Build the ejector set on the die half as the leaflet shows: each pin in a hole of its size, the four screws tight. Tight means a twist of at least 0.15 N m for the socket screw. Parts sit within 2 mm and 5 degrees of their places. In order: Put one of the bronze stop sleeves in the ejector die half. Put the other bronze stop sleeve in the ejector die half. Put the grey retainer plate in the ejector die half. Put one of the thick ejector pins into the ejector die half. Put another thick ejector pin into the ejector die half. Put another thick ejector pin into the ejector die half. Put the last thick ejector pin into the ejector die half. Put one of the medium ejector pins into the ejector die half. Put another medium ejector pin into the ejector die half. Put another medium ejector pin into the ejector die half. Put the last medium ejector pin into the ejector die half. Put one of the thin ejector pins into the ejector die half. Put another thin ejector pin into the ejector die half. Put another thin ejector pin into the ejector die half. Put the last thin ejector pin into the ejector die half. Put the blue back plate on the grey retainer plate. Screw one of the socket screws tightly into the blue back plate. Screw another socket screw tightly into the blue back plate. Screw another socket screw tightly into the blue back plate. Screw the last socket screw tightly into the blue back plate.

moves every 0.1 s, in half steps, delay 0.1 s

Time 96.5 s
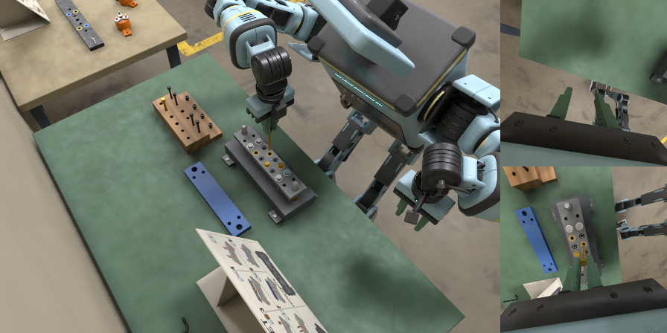C555 R511708421499600501582500558012e483660492 L592717361500600500435500576042e662689347

R500514500
hold
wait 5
R500502500
R500504500
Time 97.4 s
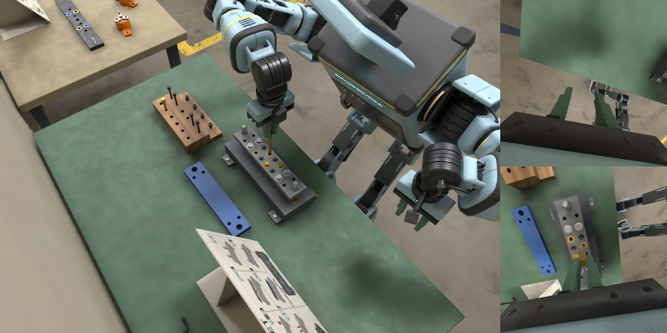C555 R511711421500600500582500558012e482662492 L592717361500600500435500576042e662689347

R500510500502500501500
R500518500
R500534500
R500546500
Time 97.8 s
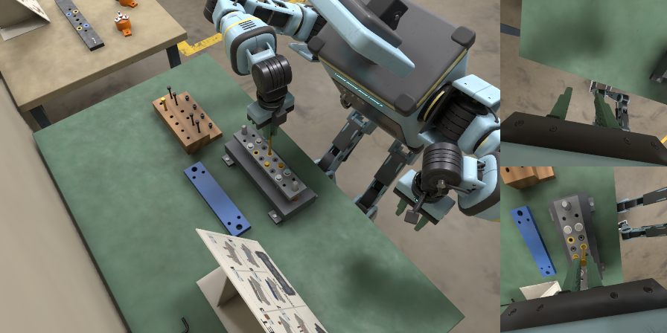C555 R511713421499600501582500558012e482663491 L592717361500600500435500576042e662689347

R499552502
R499552502e492518498
R500550500e493518497
R502546501e494518495
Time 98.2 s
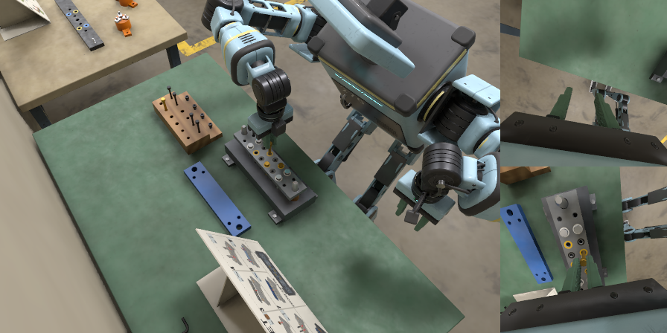C555 R511724421499600501582500558012e480667491 L592717361500600500435500576042e662689347

R502538501e495514497
R500528500
R500512500
hold
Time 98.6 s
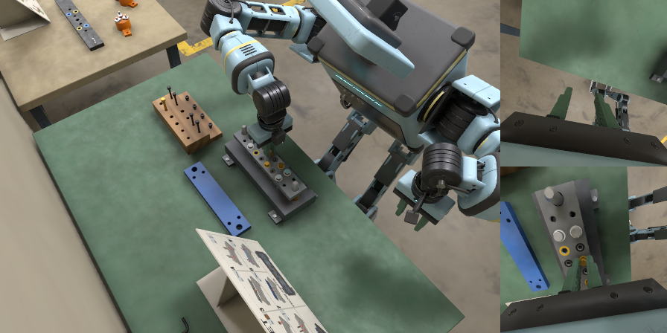C555 R511733421499600501582500558012e479670490 L592717361500600500435500576042e662689347

hold
R500500500500500500510
R500500500500500500506
hold
